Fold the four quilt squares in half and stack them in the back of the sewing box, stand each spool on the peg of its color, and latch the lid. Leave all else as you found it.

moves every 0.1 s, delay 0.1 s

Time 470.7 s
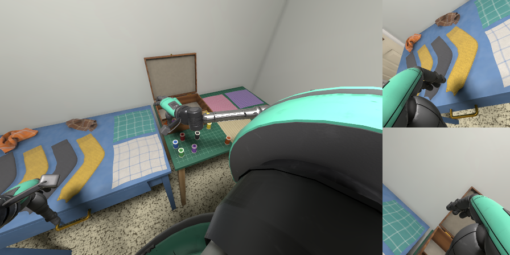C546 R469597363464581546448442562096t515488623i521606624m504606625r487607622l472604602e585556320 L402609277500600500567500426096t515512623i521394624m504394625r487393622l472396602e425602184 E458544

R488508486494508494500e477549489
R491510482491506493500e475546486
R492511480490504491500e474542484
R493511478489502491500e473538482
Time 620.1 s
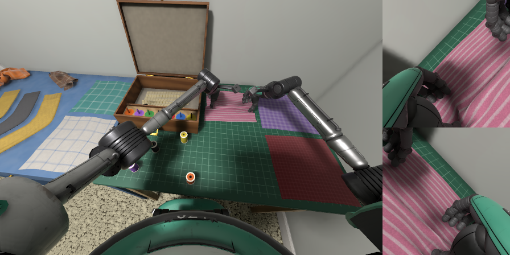C556 R572619362498600499486500599046t515516624i521577626m504578625r487578622l472579609e603578259 L530619368502600500465501406047t515484625i521423625m504421625r488423622l472420609e459575285 E500548

R500503497t500505500m500499500r500495500l501496500 L499503497t500495500i500505500r500504500l500504500
R501503496t500502500i500498500m500498500r500495500l501496500 L499503497t500491498i500504499m501504499r500503500l500504500
R501503496t501516497i499491498m500494499r500495500l500495500 L499503497t501477494i500511498m501509499l500504500
R500503496t502528492i499485496m500489498 L499503497t503466488i499517496m501513498r500502500
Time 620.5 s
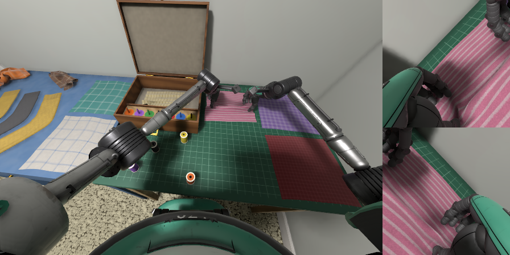C556 R572619362498600499486500599039t515521624i521571626m504579626r487571622l473573609e604578258 L530619367502600500465501406036t515476624i521430625m504420625r488428622l472426609e459575285 E500548

R500503496t502528491i499485496m501487498r500497500l500497500 L499502497i499515496m500512498r500503500l500503500
R500502496t501513496m501489498r500496500l500496500 L499502496t501489497i500508498m500510499r500506500l500506500
Rt499497502i500498501m500493500r500494500l500494500 Lt500502502i500504499r500507500l500507500
R500501497t499492503i501500501r500495500 L500502497t499507504i500502500m500502501r500506500l501506500
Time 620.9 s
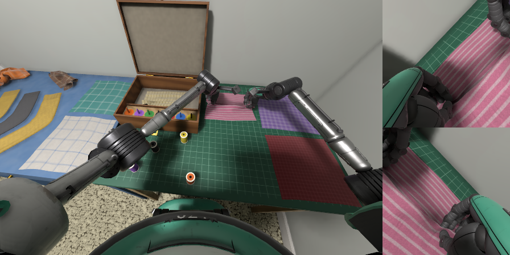C556 R572620360498600499486501599003t517545618i520558623m504568624r487566622l472568609e604578257 L530619366502600499465500406001t517452617i521440623m504433623r488433622l472431609e458576284 E500548

R500501497t499491504r500495500l500495500 L500502497t499509504i500501500r500504500l501504500
R500502497t499492503i500501501r500496500l500496500 L500502497t499509504i500499501m500500501r500503500
R500503497t499489503i500507502m500499501r501500500l501500500 L500503497t499508503i500498502l500502500
R500503497t499486502i500513502m500505501r500509500l500510500 L499503497t499506502i500498501
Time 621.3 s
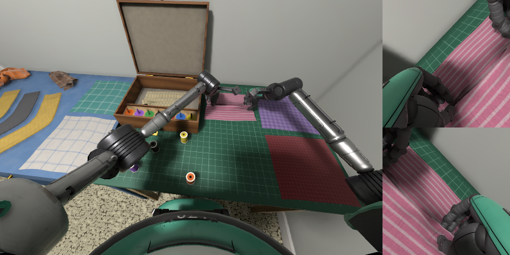C556 R572620360498600499486501599012t515535623i521559624m504567624r487560622l472562609e604578257 L530619366502600499465500406011t516462622i521440624m504432624r488439622l473436609e458577284 E500548

R500500500500500500500m500505501l500512500 L500500500500500500500r500501500l500502500
Ri500508501m500505501r500509500
Rt500496500i500506500m500504501
Rt501498500m500504501
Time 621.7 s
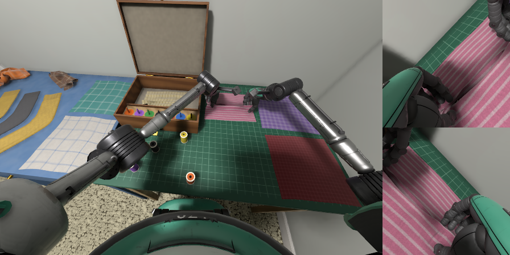C556 R572619360498600499486501599032t514523624i521569625m504570625r488570622l472573609e604578257 L530619366502600500465501406016t515466623i521439624m504432625r488440622l473438609e458577284 E500548

Rt501499500
Ri501500500
Rt500503500i500497500m500499500r500496500l500497500 Lt500501500
R500501502t500505500i500495500m500496500r500495500l500495500 Lt500502501i500499501
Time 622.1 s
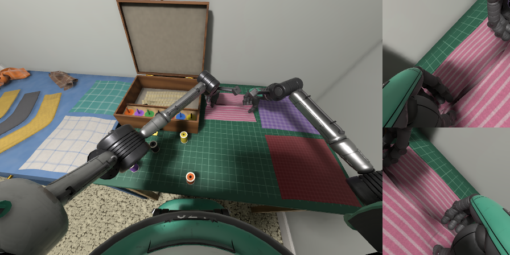C556 R572619360498600499486501599034t515522624i521572625m504571625r488571622l472573609e604578257 L530619366502600500465501406016t515467623i521439624m504432625r488440622l473438609e458577284 E500548

R500501503i500495500
R501501504t500501500i499500500m500501500r500497500l500497500
R501501504t501515496i500493498m500497499r500496500l500496500 Lr500501500
Rt502528491i499487496m500494498 Lm500501501l500501500
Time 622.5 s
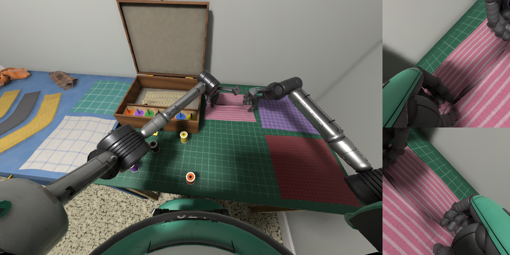C556 R572619361498600499486501599029t516524624i521569625m504568625r488566622l472569609e604578258 L530619366502600500465501406017t515468624i521439625m504433625r488440622l473438609e458577284 E500548

R500501501t503531489i500484496m500492498
Rt502517493i500490497m500494498r500498500l501498500 Li501500500r500501500
Rt500503500i500495500m500497500r500497500l501496500
Rt500497502i500497500m500499501r500496500 Lr500501500l500501500
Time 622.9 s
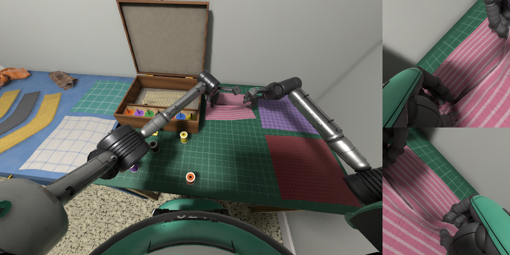C556 R572620361498600499486501599000t517547618i521560623m504561623r488563622l472565609e603578258 L530619366502600500465501406017t515468624i521439625m504434625r488441622l473439609e458577284 E500548

Rt499494503i500498500r500496500l500496500
Rt499493503i500499500r500496500l500497500
Rl500497500 Lt501496499i499502500m500501500
R500501500i500501501m500500501 Lt501493498i499504499m500502499
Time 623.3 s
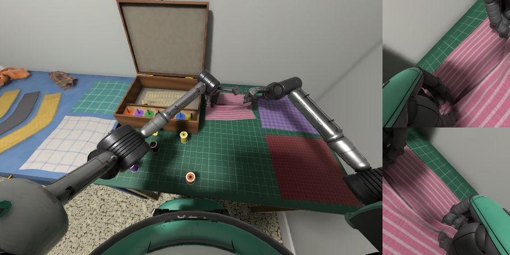C556 R572620361498600499486501599004t516540622i521558624m504560624r488557622l473560609e604578258 L530619366502600500465501406016t515468624i521439625m504434625r488442622l472440609e458577284 E500548

Rt500499501
Rm500500501 Lm500502500
Rt499497502i500500501m500499501r500496500l500496500
Rt499499502i500498501m500497501r500495500l500495500
Ri500497501r500494500l500495500 L500501500t500499500r500501500
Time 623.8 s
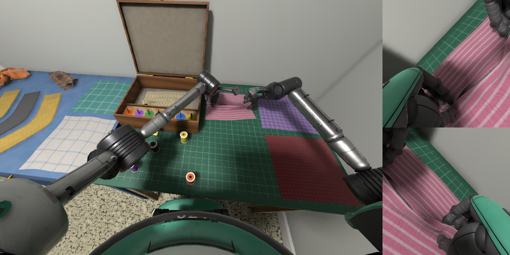C556 R572620361498600499486501599005t515538623i521558625m504560624r488556622l473558609e604578258 L530619366502600500465501406008t516462623i520442624m504435625r488442622l473440609e458577284 E500548

Rt500503500i500496500m500496500r500494500l500495500 Lm500502500
Rt500504500i500495500m500495500r500495500l500495500
Rt500505500i500494500m500495500 Lt500499500i500501500l500501500
R500502499t500505500i500494500m500499500
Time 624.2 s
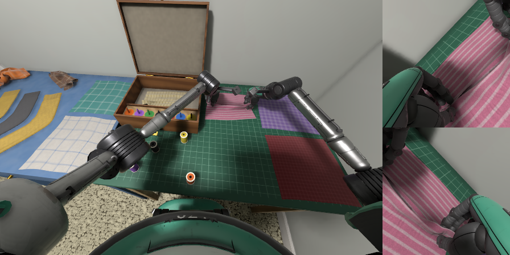C556 R572619361498600499486500599001t515539625i521554626m504557626r488548622l472550609e604578258 L530619366502600500465501406007t516461623i520443624m504436625r488443622l472440609e458577284 E500548

Rt500507499i500493498m500501499 Lr500501500
R500502499 Lt500499500i500501500
Rt500505498m500498499
Rt501510496i499493497m500496499 Lm500502500
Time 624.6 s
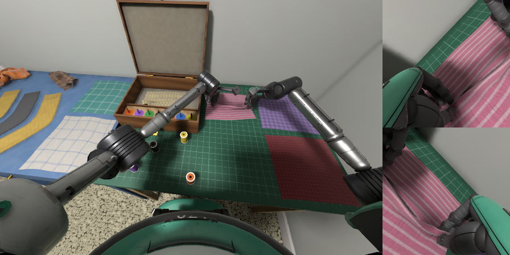C556 R572619361498600499486500599000t515540625i522552626m504557625r488547622l472549609e604578258 L530619366502600500465501406006t516461623i520443625m504436625r488443622l472441609e458577284 E500548

R501501499 Lt500498500i500502500l500501500
Lm500503500r500501500
Ll500501500
R500501500 Lt500498499i500502499m500503499r500502500l500501500
Li500503499m500503499l500502500
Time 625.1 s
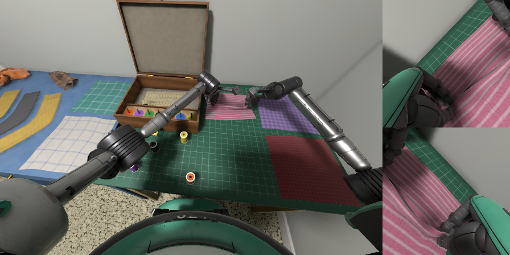C556 R572619361498600499486501599000t514538625i522550626m504554624r488547622l472549609e604578258 L530619366502600500465501406004t516460623i521444625m504437625r488445622l472443609e458577284 E500548

hold
hold
hold
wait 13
L500497500i500501500l500499500
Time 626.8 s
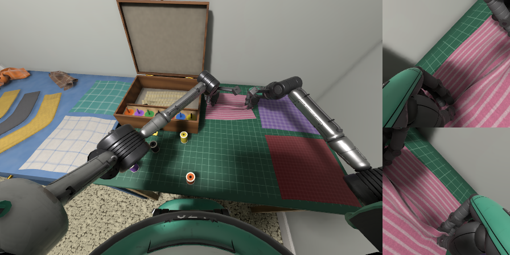C556 R572619361498600499486501599000t514538625i522550626m504554624r488547622l472549609e604578258 L530619366502600500465501406004t516460623i521444625m504438625r488446622l472444609e458577284 E500548

L500494500t499502500i500498500m500501500r500496500l500496500e496496504
L500491500t499508501i500494500m500498500r500492500l500493500e494494506
L500492500t499511502i500492501m500496501r500492500l501492500e496495505
L501494500r500493500l500493500e498496503
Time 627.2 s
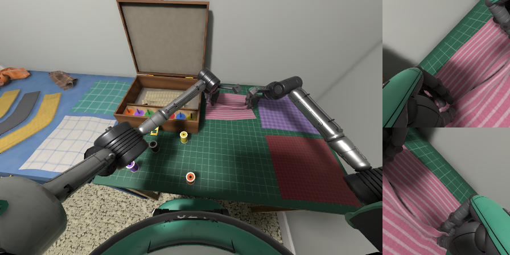C556 R572619361498600499486501599000t514538625i522550626m504554624r488547622l472549609e604578258 L530616365502600500465500406013t515467624i521439625m504437625r488439622l472438609e456575286 E500548

Lt500504501
Li500499500
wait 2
L500499499t500503500i500496500m500497500r500497500l500496500
Lt500509500i500491500m500491500r500491500l500491500e497498502
